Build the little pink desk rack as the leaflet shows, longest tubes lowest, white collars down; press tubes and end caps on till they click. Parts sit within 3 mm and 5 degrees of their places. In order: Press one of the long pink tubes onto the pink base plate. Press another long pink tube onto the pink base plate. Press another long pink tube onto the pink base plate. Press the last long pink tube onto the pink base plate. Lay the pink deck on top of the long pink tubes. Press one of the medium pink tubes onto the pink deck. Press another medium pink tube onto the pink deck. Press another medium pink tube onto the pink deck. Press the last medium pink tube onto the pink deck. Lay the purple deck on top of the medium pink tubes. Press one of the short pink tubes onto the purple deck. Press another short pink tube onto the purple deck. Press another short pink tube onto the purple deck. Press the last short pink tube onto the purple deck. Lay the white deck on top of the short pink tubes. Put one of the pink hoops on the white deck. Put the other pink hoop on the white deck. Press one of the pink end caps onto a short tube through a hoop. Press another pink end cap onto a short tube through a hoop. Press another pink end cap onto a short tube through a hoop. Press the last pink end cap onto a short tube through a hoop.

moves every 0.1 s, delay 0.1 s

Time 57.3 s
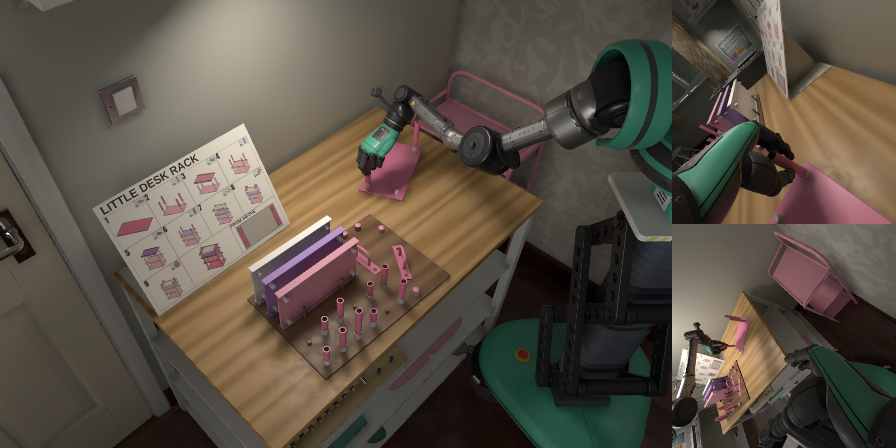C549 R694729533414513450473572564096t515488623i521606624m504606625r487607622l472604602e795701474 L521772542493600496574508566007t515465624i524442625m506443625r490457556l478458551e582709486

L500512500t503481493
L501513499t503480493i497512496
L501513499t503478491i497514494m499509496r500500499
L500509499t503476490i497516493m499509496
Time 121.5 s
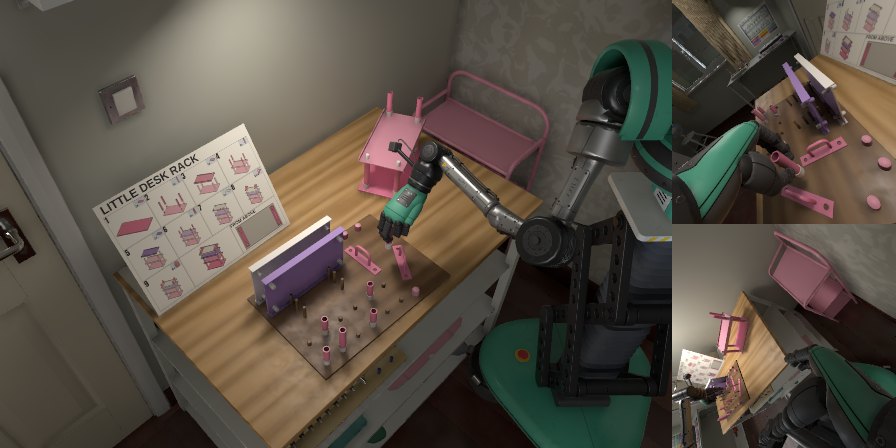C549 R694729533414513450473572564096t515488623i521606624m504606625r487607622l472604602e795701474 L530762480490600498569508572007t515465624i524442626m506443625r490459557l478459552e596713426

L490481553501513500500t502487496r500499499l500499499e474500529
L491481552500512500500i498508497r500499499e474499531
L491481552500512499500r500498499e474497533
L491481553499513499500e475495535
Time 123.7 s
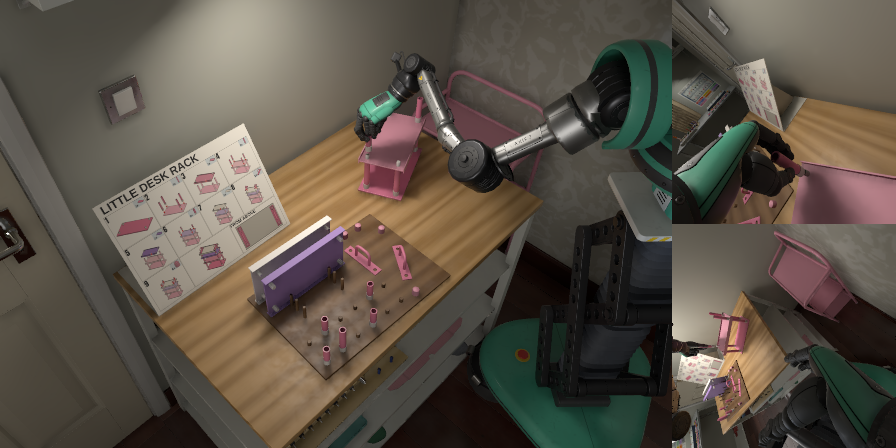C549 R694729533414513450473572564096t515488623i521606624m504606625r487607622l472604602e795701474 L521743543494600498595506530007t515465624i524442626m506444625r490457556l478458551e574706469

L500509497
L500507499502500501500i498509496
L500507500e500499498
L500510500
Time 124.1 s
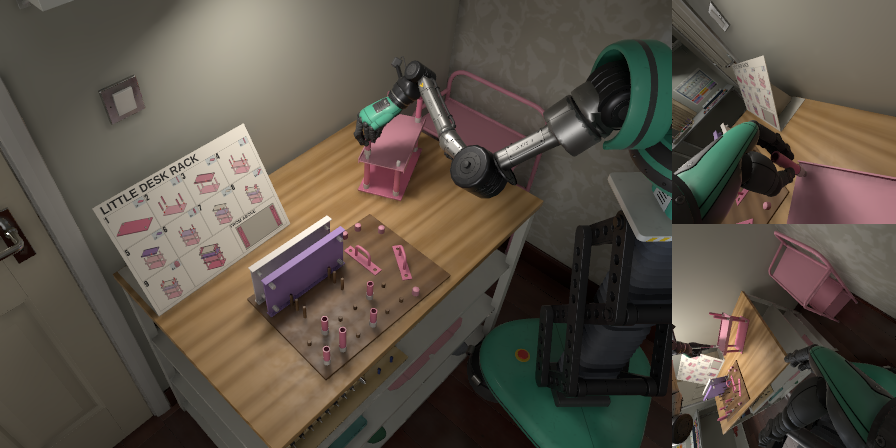C549 R694729533414513450473572564096t515488623i521606624m504606625r487607622l472604602e795701474 L520747542492600503595507531007t515465624i524442625m506444625r490457556l478458551e575707466

hold
L500503500
L500500500
hold
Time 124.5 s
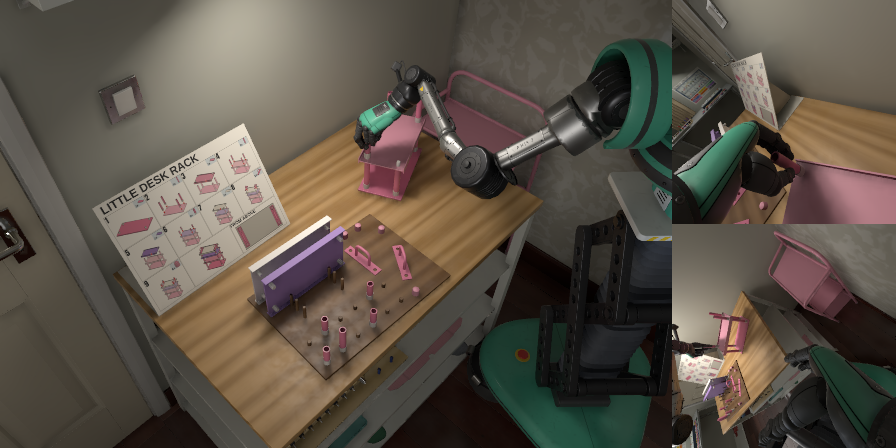C549 R694729533414512450473572564096t515488623i521606624m504606625r487607622l472604602e795701474 L520749542492600503595507531007t515465624i524442625m506444625r490457556l478458551e575707466

L500501500t503484494i497510496m500505497
L500505500t504476490i497515494m500510495
L500509500t504474489
L500512500i497516494
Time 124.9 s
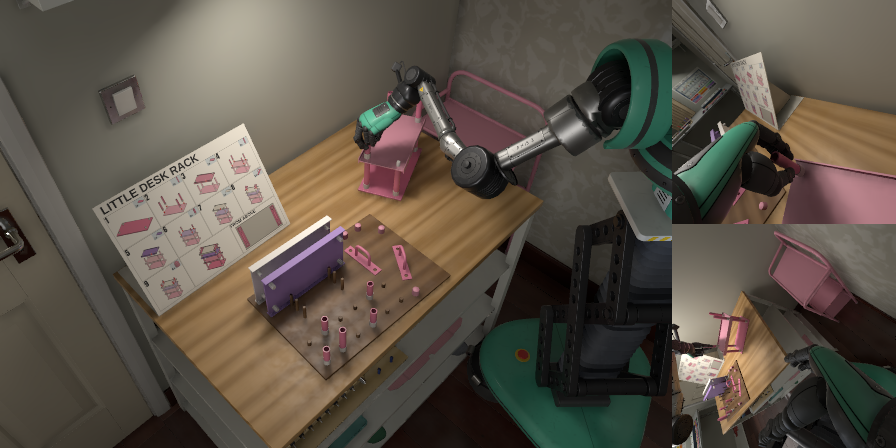C549 R694729533414512450473572564096t515488623i521606624m504606625r487607622l472604602e795701474 L520750542492600503595507531006t515464624i524442625m506444624r490457556l478458551e575708466

L500514500
L500514500
L500511501t503475489i497514494m499511494
L500503501
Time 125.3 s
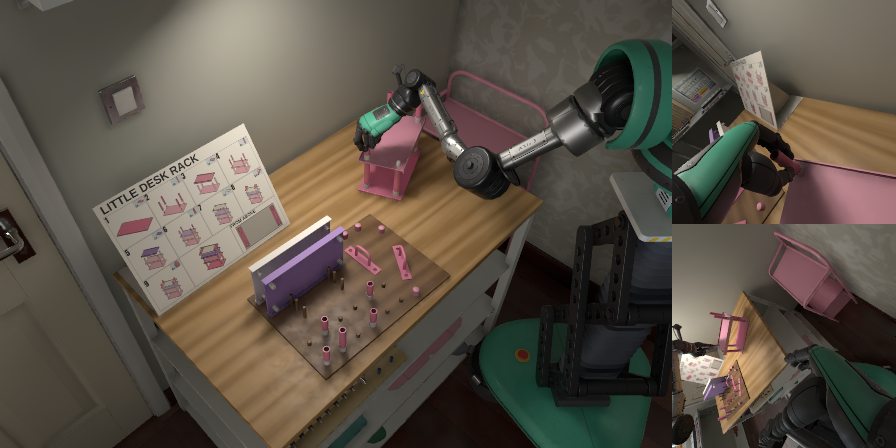C549 R695729533414512450473572564096t515488623i521606624m504606625r487607622l472604602e795701474 L520751542490599504595508531006t515464623i524442625m507444624r490457556l478458551e576708467

L500496501
L499494500
hold
L500496500
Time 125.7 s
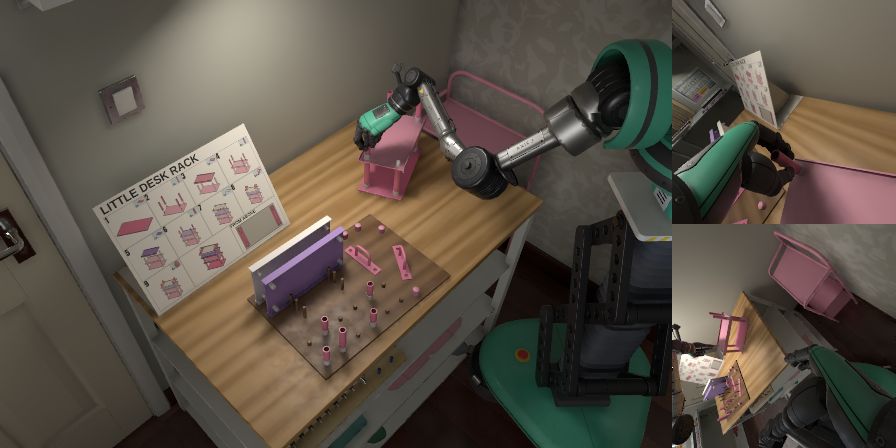C549 R694729533414513450473573564096t515488623i521606624m504606625r487607622l472604602e795701474 L520750542492600503595507530006t515463623i525442625m507443624r490457556l478458551e575708466

hold
hold
hold
L499503500
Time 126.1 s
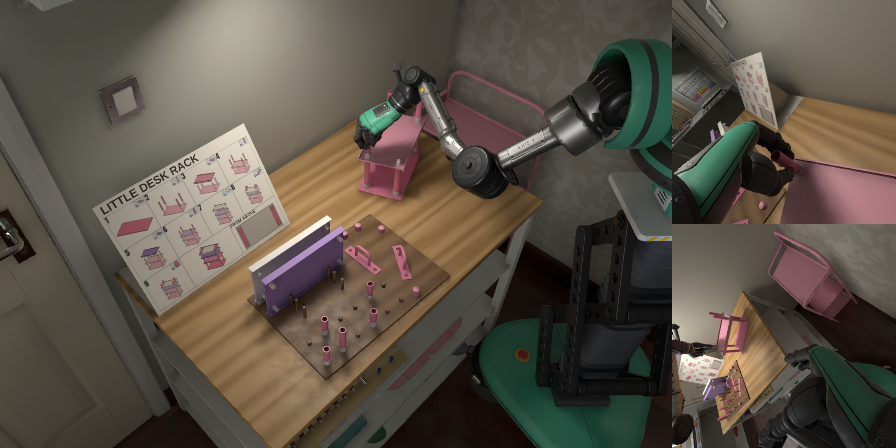C549 R694729533414512450473572564096t515488623i521606624m504606625r487607622l472604602e795701474 L520749542492600503595507530006t515464623i525442625m507443624r490457556l478458551e575708466

L500505500t502481493i497511496m499509496
L500504500t501493498i499504499m500503499
Lt500501500i500499500m500499500
Lt500501500i500499500m500498500
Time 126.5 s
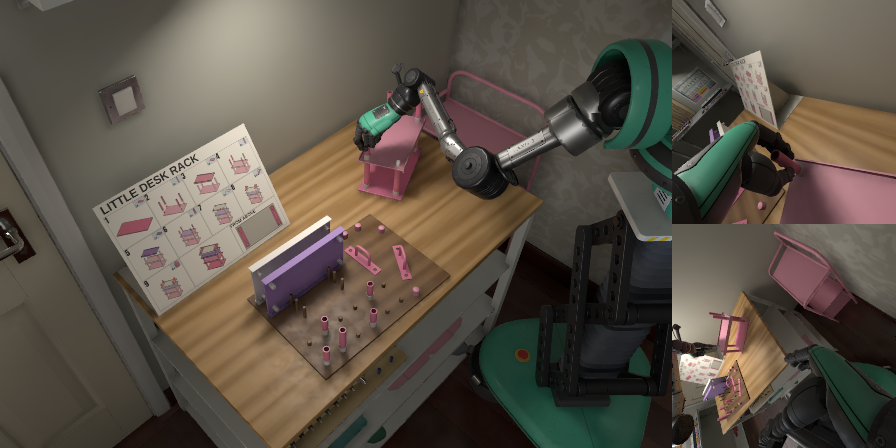C549 R694729533414512450473572564096t515488623i521606624m504606625r487607622l472604602e795701474 L520750542492600503595507531007t515464624i525442626m507443624r490457556l478458551e575708466

Lt500501500i500498500m500498500
Lt500502500i500498500m500497500
L500501500t500505500i500494500m500493500r500501501l500501501
Lt500507500i499494500m500492501r500501502
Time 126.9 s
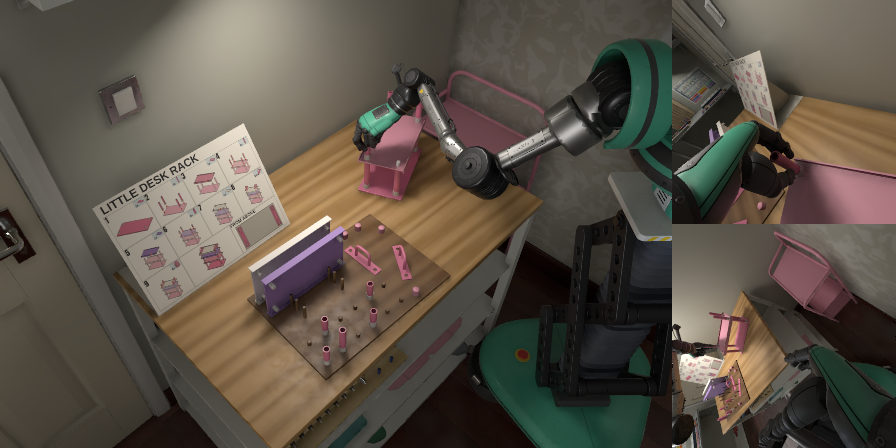C549 R694729533414512450473572564096t515488623i521606624m504606625r487607622l472604602e795701474 L520751542492600503595507530014t515468624i525438626m507439624r490457556l478458551e576708466

Lr500502506l501502505
Lt500503501m500498501r500501504l501501504
L500497500t500502500i499498500m500498500r500502507l501501506
L500481500t500502500i500497500m500498500
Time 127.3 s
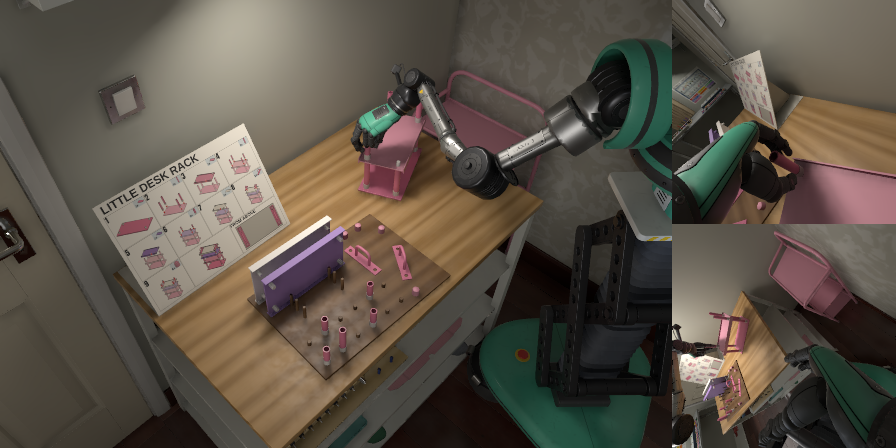C549 R694729533414512450473572564096t515488623i521606624m504606625r487607622l472604602e795701474 L520751542492600503595507530025t515474624i524434626m507433625r490459561l478460556e576708467

L500464498500500499500r500501504l500501504
L497457489500502498500l500500502e488489489
L494462477501504496500r500500501l500500501
L491475461501507494500
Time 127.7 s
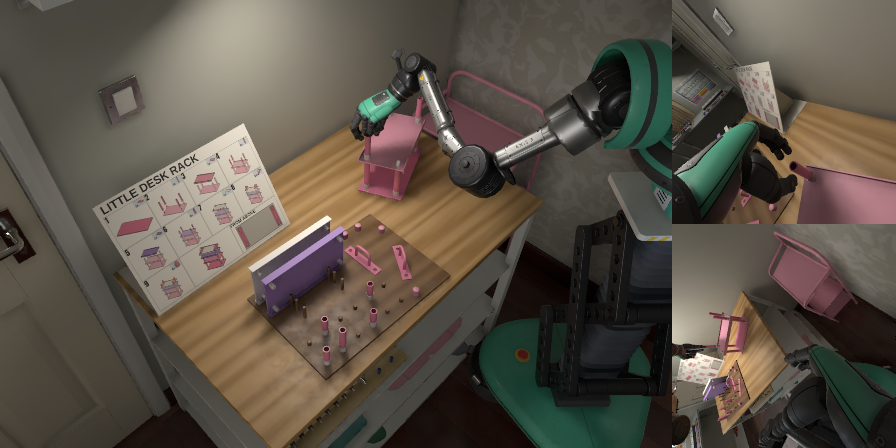C549 R694729533414512450473573563096t515488623i521606624m504606625r487607622l472604602e795701474 L519736538494600504596504528029t515475624i524431626m507432625r490460565l478461559e572705462

L488487448501510492500
L487497441501510493500
L487501440501508494500
L488503441500506495500e519503457
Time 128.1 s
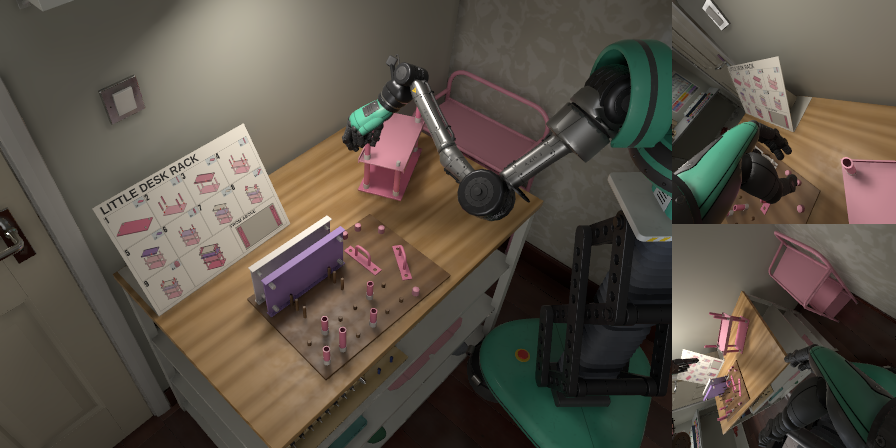C549 R694729533414513450473572564096t515488623i521606624m504606625r487607622l472604602e795701474 L515733516505600507599494515029t515475624i524431626m507431625r490460566l478461559e577707444

L489504441500506496500e520501460
L490506442500506497500e522500463
L490508441500505497500
L490508441499504498500
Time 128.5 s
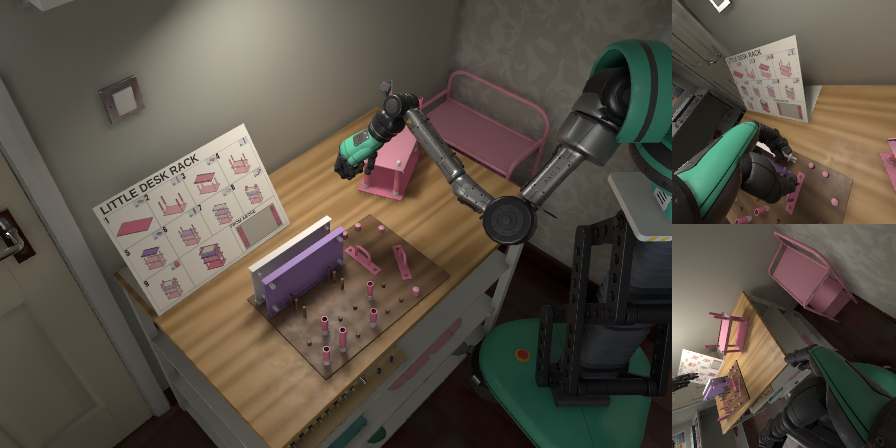C549 R694729533414512450473572564096t515488623i521606624m504606625r487607622l472604602e795701474 L511736492511599507599489507029t515475624i524431626m507431625r490460566l478461559e586707428

L491509442499504498500
L492509442499504499500
L492510442499504500500e520494475
L492510442499504500500
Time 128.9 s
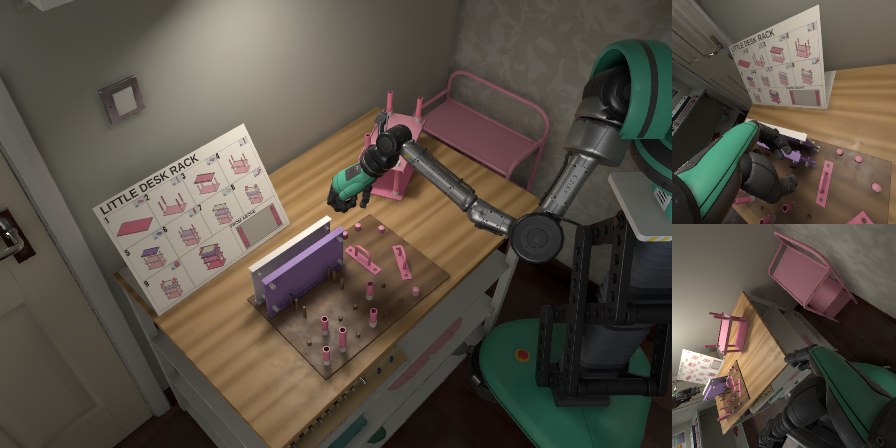C549 R694729533414512450473572564096t515488623i521606624m504606625r487607622l472604602e795701474 L508739468513599505599487501029t515475624i524431626m507431625r490460566l478461559e595706418

L492511442499503501500
L493511443499503501500
L494513443499503502500
L495514443499503503500
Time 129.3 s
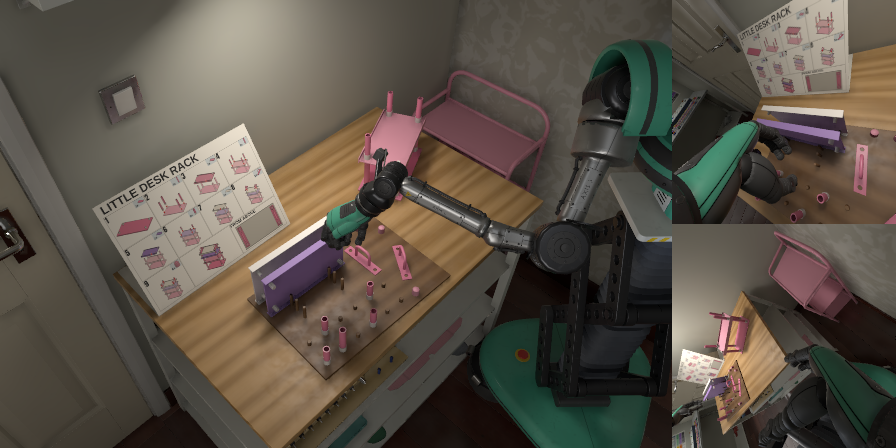C549 R694729533414513450473572564096t515488623i521606624m504606625r487607622l472604602e795701474 L505744444512599503599488496029t515475624i524431626m507431625r490460566l478461559e602704411

L496515443499503504500
L496517444499503505500
L497520446499503507500
L499528453498503510500
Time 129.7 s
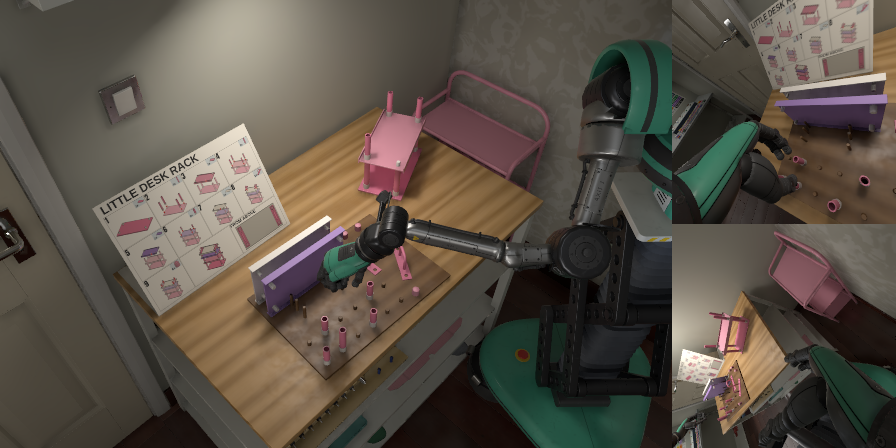C549 R694729533414513450473572564096t515488623i521606624m504606625r487607622l472604602e795701474 L503752421505600502600495492029t515475624i524431626m507431625r490460566l478461559e608702407

L500534463498503512500
L501529480499502509500
L501517493
L500507501
